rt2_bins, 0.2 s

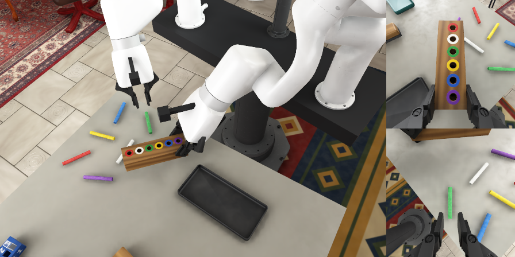R 546 -61 69, 27 43 -86, 85 -53 0, 26. L 588 145 96, 51 -27 -82, -50 -86 -2, 49. Camera 849 477 747, -39 -42 -82, -68 73 -6

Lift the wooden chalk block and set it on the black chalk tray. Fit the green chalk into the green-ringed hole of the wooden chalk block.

0 131 134 116 128 128 128 182 128 128 128 128 128 128 142
